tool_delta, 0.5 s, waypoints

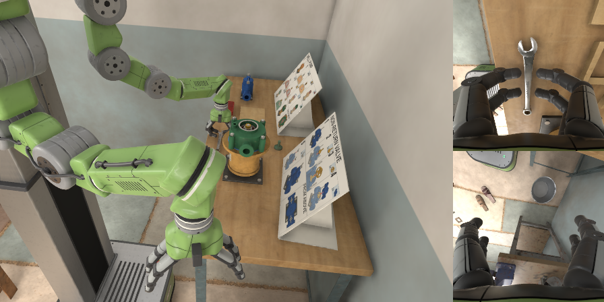R -33 528 301, 0 100 -1, 99 0 17, 126, tips 18 -82 142, 18 82 142, -18 82 142, -18 -82 142. L 10 818 1144, 1 100 0, 100 -1 -9, 21, tips 19 18 131, 18 -18 131, -18 -19 130, -18 19 130. Base. Camera 836, 3 62 78, 100 -5 0

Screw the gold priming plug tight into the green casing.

R499499500500500501500t500499500i500500500m500500500r500500500 L465554400500500500492t500498500i500503500m500502500r500498500 B500500500
